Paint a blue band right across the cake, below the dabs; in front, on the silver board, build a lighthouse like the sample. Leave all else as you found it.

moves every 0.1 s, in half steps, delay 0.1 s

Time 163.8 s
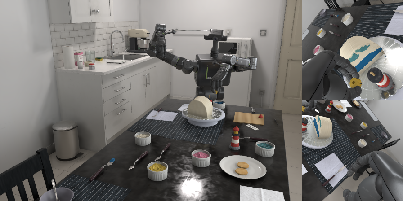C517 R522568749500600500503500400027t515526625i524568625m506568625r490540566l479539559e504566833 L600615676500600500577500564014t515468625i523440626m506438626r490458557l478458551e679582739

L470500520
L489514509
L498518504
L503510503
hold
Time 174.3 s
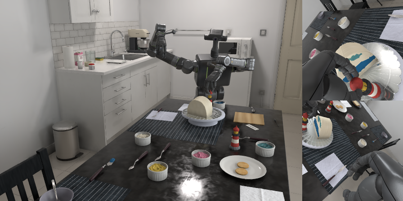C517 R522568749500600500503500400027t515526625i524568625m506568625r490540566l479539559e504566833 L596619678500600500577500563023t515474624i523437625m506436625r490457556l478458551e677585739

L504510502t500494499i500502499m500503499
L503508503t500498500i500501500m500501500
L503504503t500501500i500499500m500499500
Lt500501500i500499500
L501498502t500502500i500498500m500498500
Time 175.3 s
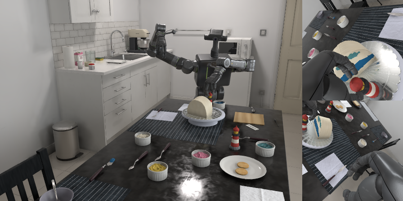C517 R522568749500600500503500400027t515526625i524568625m506568625r490540566l479539559e504566833 L596621678500600500577500563040t515481624i524426626m506426626r490459560l478460554e678586739

L503454503r500501505l501502503
L504428505
L511414509t500502500i500498500m500498500r500499503
L531416524500498500500t500508500i500492500m500492500r500500502l500500501
L548432538t500510500i500491500m500491500r500500502
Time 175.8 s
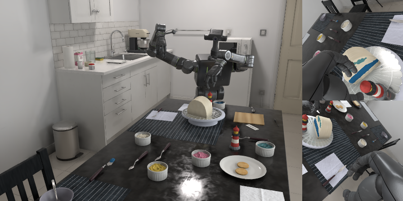C517 R522568749500600500503500400027t515526625i524568625m506568625r490540566l479539559e504566833 L597607679500600500577500563042t515482624i524424626m506424626r490460564l479462557e676579740

L552456540l500499501
L540476532e548482504
L521490519t500501500l501499501
hold
hold
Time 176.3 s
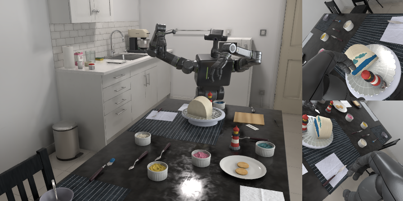C517 R522568749500600500503500400027t515526625i524568625m506568625r490540566l479539559e504566833 L606599687500600500577500564060t515491624i524416626m506416626r490460566l479461559e689573741

Ll500500501
hold
hold
hold
L504496502
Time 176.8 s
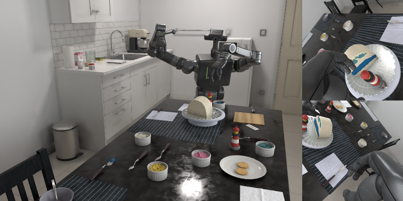C517 R522568749500600500503500400027t515526625i524568625m506568625r490540566l479539559e504566833 L606599687500600500577500564059t515491624i524416626m506416626r490460566l479461560e689573741

hold
hold
hold
hold
L501498502
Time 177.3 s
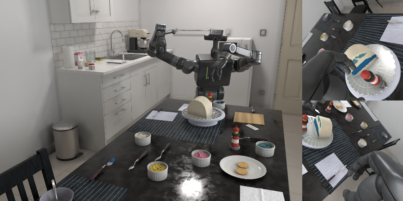C517 R522568749500600500503500400027t515526625i524568625m506568625r490540566l479539559e504566833 L606599687500600500577500564059t515491624i524416626m506416626r490460566l479461560e689573741

hold
hold
hold
hold
hold
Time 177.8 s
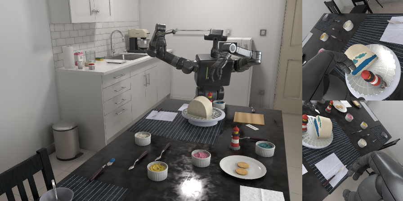C517 R522568749500600500503500400027t515526625i524568625m506568625r490540566l479539559e504566833 L606599686500600500577500564059t515491624i524416626m506416626r490460566l479461560e689573741

hold
hold
hold
hold
hold
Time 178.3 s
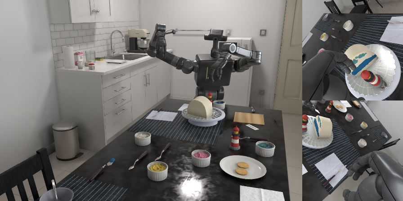C517 R522568749500600500503500400027t515526625i524568625m506568625r490540566l479539559e504566833 L606599686500600500577500564059t515491624i524416626m506416626r490460566l479461560e689573741

done
